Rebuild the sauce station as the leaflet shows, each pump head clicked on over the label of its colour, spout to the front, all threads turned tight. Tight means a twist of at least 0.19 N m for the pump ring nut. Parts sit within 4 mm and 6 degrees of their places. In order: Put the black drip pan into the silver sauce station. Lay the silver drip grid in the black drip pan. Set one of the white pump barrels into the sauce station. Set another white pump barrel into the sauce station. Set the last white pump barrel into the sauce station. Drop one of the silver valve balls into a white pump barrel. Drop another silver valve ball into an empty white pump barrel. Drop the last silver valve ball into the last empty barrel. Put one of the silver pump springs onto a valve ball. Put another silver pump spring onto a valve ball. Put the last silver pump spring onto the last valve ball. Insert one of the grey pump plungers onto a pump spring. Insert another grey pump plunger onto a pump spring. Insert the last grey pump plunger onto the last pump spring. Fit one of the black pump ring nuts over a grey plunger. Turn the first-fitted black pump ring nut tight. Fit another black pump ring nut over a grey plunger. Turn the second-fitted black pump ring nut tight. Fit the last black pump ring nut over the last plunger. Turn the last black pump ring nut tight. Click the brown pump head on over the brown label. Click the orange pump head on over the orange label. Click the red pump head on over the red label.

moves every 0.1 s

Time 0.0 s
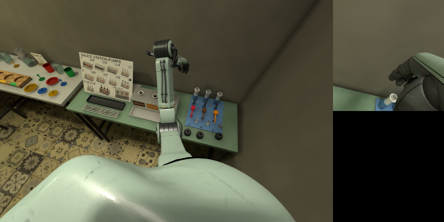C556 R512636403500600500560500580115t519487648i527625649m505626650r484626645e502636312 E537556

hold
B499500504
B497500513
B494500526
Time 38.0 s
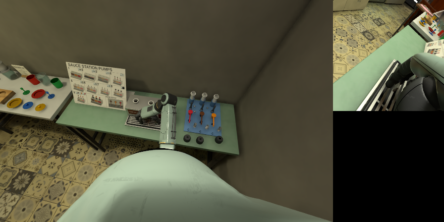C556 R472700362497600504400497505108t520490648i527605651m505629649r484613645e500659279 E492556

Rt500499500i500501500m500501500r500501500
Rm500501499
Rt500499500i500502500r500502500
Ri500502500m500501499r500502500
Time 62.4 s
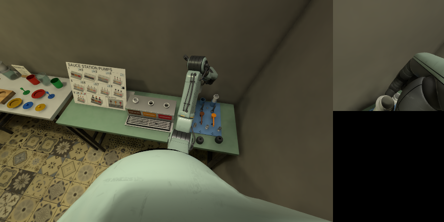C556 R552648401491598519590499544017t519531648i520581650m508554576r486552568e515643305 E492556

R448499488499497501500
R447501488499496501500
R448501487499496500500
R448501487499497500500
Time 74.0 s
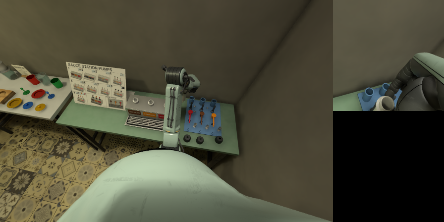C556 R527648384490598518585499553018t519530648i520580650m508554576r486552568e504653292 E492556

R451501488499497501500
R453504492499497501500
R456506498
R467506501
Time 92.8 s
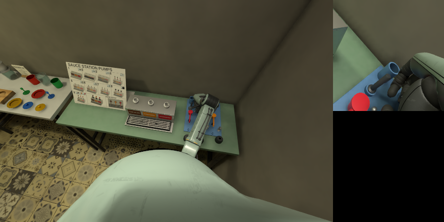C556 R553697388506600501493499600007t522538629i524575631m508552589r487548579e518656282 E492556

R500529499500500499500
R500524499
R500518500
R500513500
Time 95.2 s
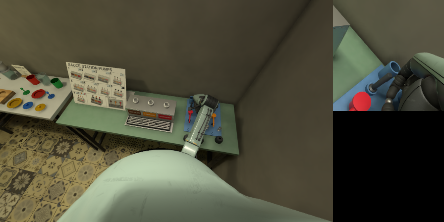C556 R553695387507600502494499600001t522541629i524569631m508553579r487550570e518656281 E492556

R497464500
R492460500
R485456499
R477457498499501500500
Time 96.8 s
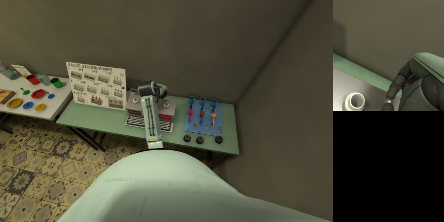C556 R485671386501600500541500591001t522541629i524569631m508553579r487550570e492657283 E492556

R469510501500504501500
R478511502
R484511502
R491506502
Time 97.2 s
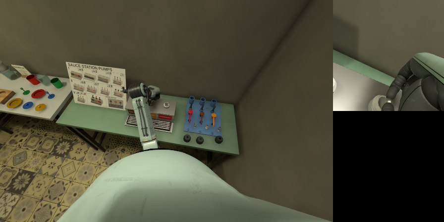C556 R476676386500600500543500590001t522541629i524569631m508553579r487550570e488657283 E492556

hold
hold
hold
hold
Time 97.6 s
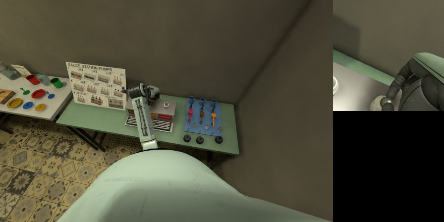C556 R476676387500600500543500590001t522541629i524569631m508553579r487550570e487657283 E492556

Rt500502499i501497498
Rt500501500i500499500
Rt500499500i500501500
hold
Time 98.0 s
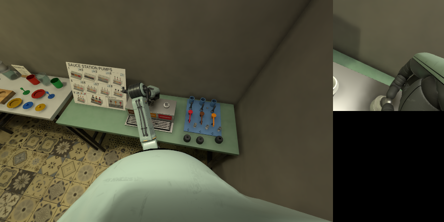C556 R476676387500600500543500590002t522540629i524570631m508553579r487550570e487657283 E492556

Rt500499500i500501500
Rt500499500i500501500
Rt500497500i499503500
Rt500497500i499504500m500500501r500500501
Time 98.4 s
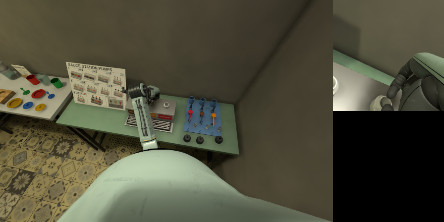C556 R476676387500600500543500590005t522538629i524572631m508553579r487550570e487657283 E492556

Rt500498500i499504500m500499506r500499505
Rm500500507r500499507
R500499500t500501500m500500507r500499507
R500490500m500500505r500499505
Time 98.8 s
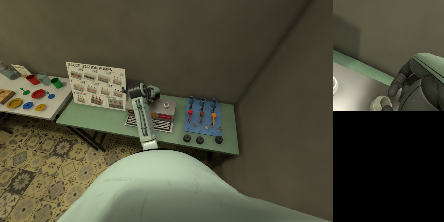C556 R476676387500600500543500590008t522537629i523575631m508552585r487549576e487657283 E492556

R503481500500500499500t500499500i500501499m500500504
R515480502499501497500t500499500r500500502
R529485504498501495500r500500501
R540493505497501492500
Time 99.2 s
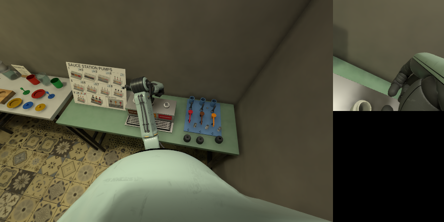C556 R483668387504600499543499590009t522537629i523576630m508552589r487549579e488655287 E492556

R546499506497502491500
R547501506498502491500
R548502506498502490500
R548503506498502490500
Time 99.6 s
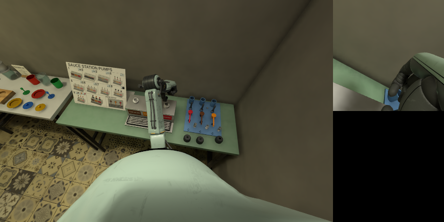C556 R504668390518598494546497589009t522537629i523576630m508552589r487548580e493654289 E492556

R548502506498502490500
R548503506497502490500
R548502506498502490500
R548502506498502490500
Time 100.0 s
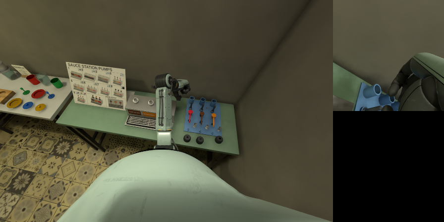C556 R529669392533594489548494587009t522537629i523576630m508552589r487548580e498653292 E492556

R548503506498502490500
R548503506498502490500
R547504506498501490500
R547508506498501490500
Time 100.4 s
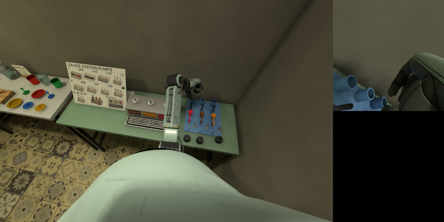C556 R548670395544588485549491587009t522537629i523576630m508552589r487548580e503651295 E492556

R546514504498502490500
R543521502499501492500
R540527500500500495500
R534531498
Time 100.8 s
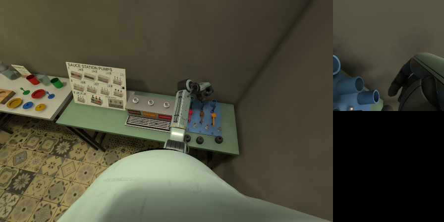C556 R570681395553582481550488586009t522537629i523576630m508552589r487548580e509650296 E492556

R528532498
R519527498
R510518498
R504509499
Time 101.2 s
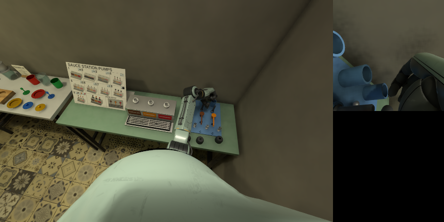C556 R577691394553582481550488586009t522537629i523576630m508552589r487548580e512651294 E492556

hold
hold
R499510499
R499520499
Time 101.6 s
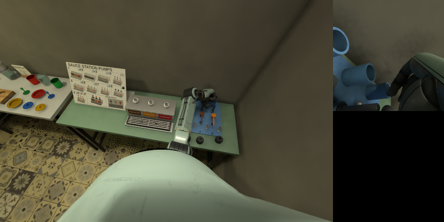C556 R578692394553583482549487586009t522537629i523576630m508552589r487548580e512651294 E492556

R499526499
R499526500
R499524500
R500519500
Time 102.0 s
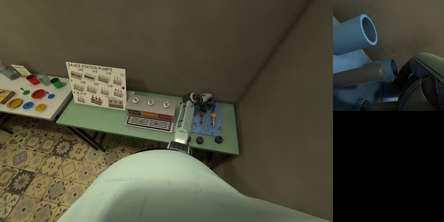C556 R577705394553582481550487586009t522537629i523576630m508552589r487548580e512651294 E492556

R500514500
R500510500
R500506500m499500501
hold
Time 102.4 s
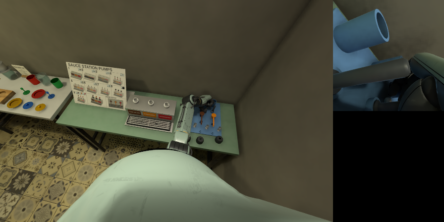C556 R577708394554583482549486586009t522536629i523577630m508552589r487548580e512651294 E492556

hold
Rt500502500i500499500
Rt500505500i500495500
hold
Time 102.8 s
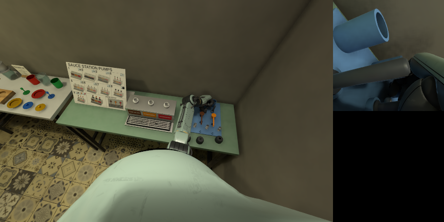C556 R577708395553583482549486586005t522539629i524575631m507552590r487548580e512651294 E492556

Rt500503500i501495500
Ri501495500
Rt500501500i501495500
Rt500502500i501495500
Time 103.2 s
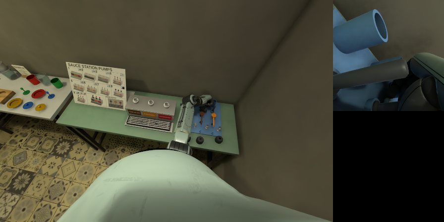C556 R577708395553583482550486586001t522541629i524572631m507552589r487548580e512651294 E492556

Rt500503500i501494500
Rt500504499i501494499
Rt500501500i500498499
Rt500501498i500497497m501501500r500500499
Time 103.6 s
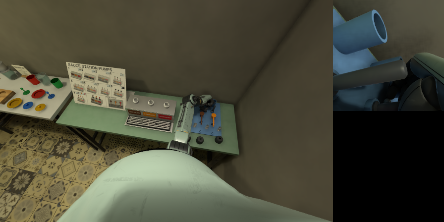C556 R577708395553583482550486586000t522543629i524570632m507552589r487548580e512650295 E492556

Rt501503498i501495497m501500497r500500496
Rm501500496
Rm500500496r500500496
Rm500500496r500500497
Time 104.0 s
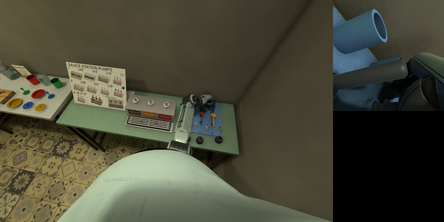C556 R577708395553583482550487586000t522543629i524569631m508552585r487548575e512650295 E492556

Rm500500496r500500497
Rm500500496r500501497
R499501498
R499492498m500501497r500501497
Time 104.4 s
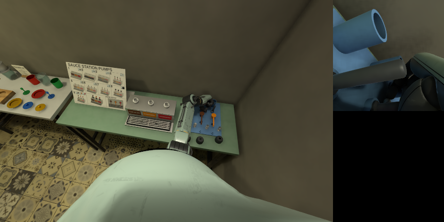C556 R577707394553583482550487586000t522543629i524569631m508552581r487549572e512650294 E492556

R499482499
R500471500t500503498i500496498m500501498r500501498
R500466500t500502499i500498499m500501500r500501500
R498464499m500500502r500500502
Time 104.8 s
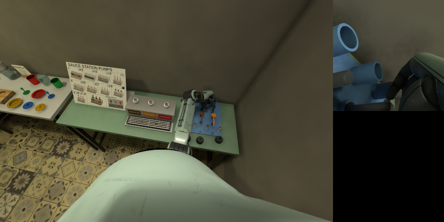C556 R577694394553583482549487586000t522542629i524569631m508553579r487550570e512651293 E492556

R495464499
R490459497t500503499i500497499
R484455495500501500500t500504498
R476457493500501502500i501496498
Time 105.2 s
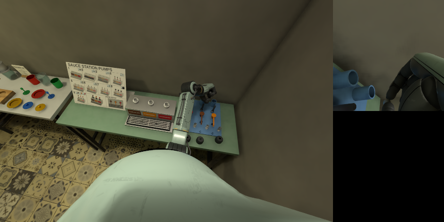C556 R571676392553583483549486586000t522542629i524569631m508553581r487550572e510652293 E492556

R467464491501501504500m500500499r500501499
R460478489502501508500t501504498m500500498r500501498
R455491488504502512500
R452499487504502514500
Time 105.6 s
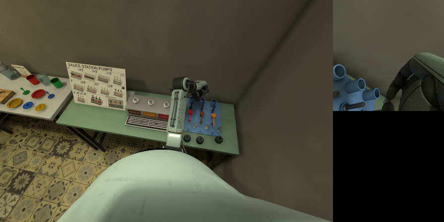C556 R553668387541590487552489585000t522542629i525569631m508553579r487551570e506653290 E492556

R451501486504502514500
R451503486504502514500
R452503487504502514500
R452503487504502514500
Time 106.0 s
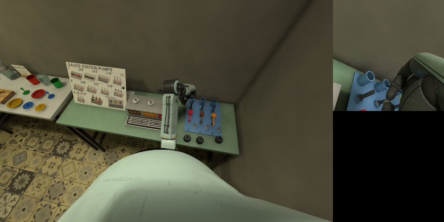C556 R531669382522597493556493583000t523542629i525569631m508553579r487551570e501657284 E492556

R452503487504501514500
R453505487504501514500
R455506489504501513500
R461509494503501510500
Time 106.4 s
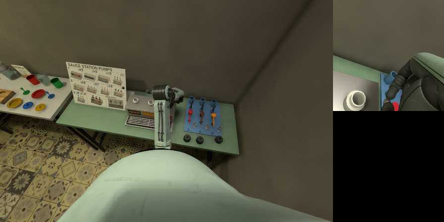C556 R510671377504600500557498582000t523542629i525569631m508553579r487551570e497659278 E492556

R469512498501501506500
R477512501
R483511502
R491507501t500504498m500501499
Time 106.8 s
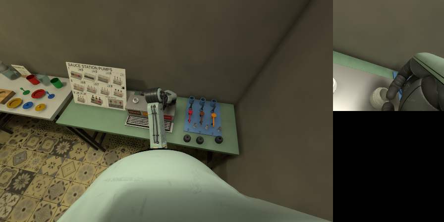C556 R500676377500600500558500581000t523542629i525569631m508553579r487551570e495660275 E492556

Rt500503499i500497499m500500501r500500501
Rm500500502r500499502
Rm500499503
R500500501r500499502
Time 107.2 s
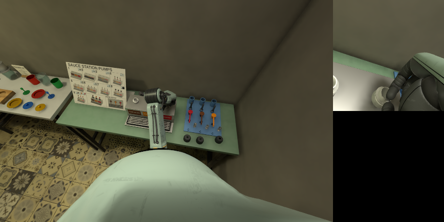C556 R500676377500600500558500581000t522542629i524569632m508553581r487550572e495660275 E492556

R502499505
R503499509
R504500511
R504500512i500499499m500500501
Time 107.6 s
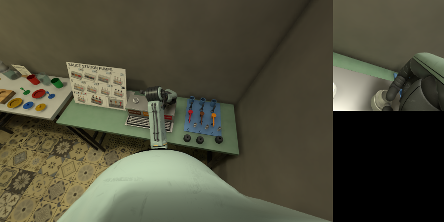C556 R501676380500600500558500581003t521537631i525566630m508552581r487550572e495659278 E492556

R504500510i500499499
Rt502511495i500498499m500501500
Rt503513494m500501499r500501499
Rm500501498r500501498
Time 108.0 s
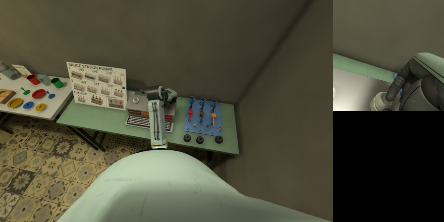C556 R501676381500600500558500582006t520534632i525565629m508553581r487550572e495659279 E492556

R501501502500500500500t503513495m500500497r500501498
Rr500500498
hold
Rr500500499
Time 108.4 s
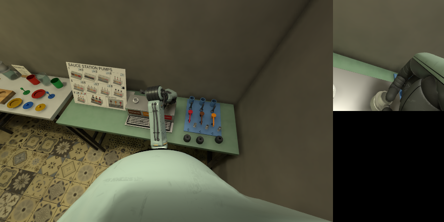C556 R501676380500600500558500582005t520535631i525564629m508553578r487550570e495659278 E492556

hold
hold
hold
hold
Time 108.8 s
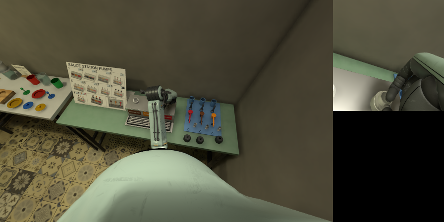C556 R501676380500600500558500582005t520535631i525564629m508553578r487551569e495659278 E492556

hold
hold
hold
hold
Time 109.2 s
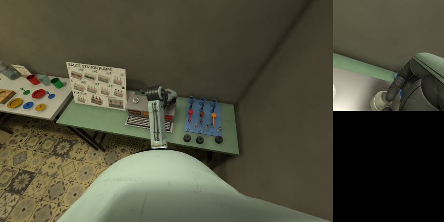C556 R501676380500600500558500582004t520535631i525564629m508553578r487551569e495659278 E492556

hold
hold
hold
hold
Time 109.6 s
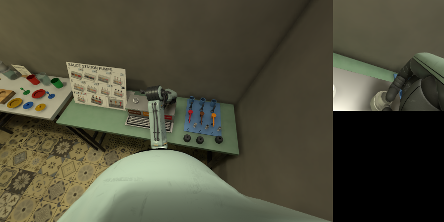C556 R501676380500600500558500582004t520535631i525564629m508553578r487551569e495659278 E492556

hold
hold
hold
hold
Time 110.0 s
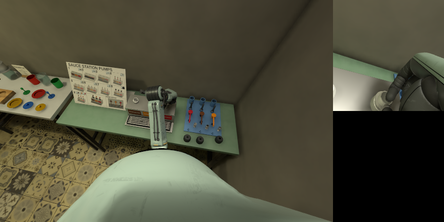C556 R501676380500600500558500582004t520535631i525564629m508553578r487551569e495659278 E492556

hold
hold
hold
hold
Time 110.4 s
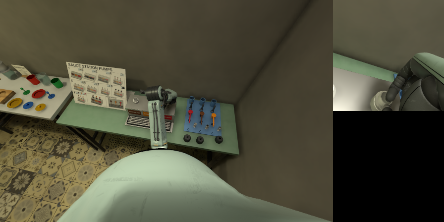C556 R501676380500600500558500582004t520535631i525564629m508553578r487551569e495659278 E492556

hold
hold
hold
hold
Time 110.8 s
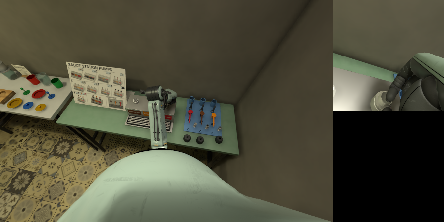C556 R501676380500600500558500582004t520535631i525564629m508553578r487551569e495659278 E492556

hold
hold
hold
hold
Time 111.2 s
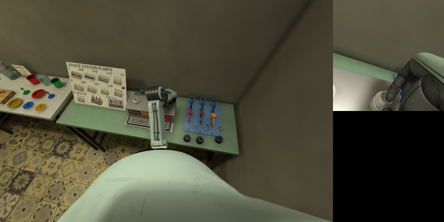C556 R501676380500600500558500582004t520535631i525564629m508553578r487551569e495659278 E492556

hold
hold
hold
hold
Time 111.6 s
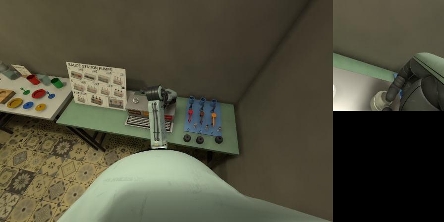C556 R501676380500600500558500582004t520535631i525564629m508553578r487551569e495659278 E492556

hold
hold
hold
hold
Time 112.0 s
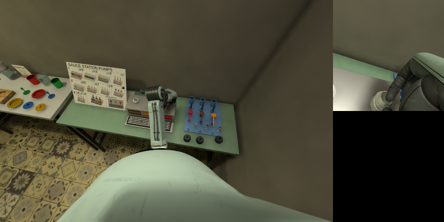C556 R501676380500600500558500582004t520535631i525564629m508553578r487551569e495659278 E492556

hold
hold
hold
hold
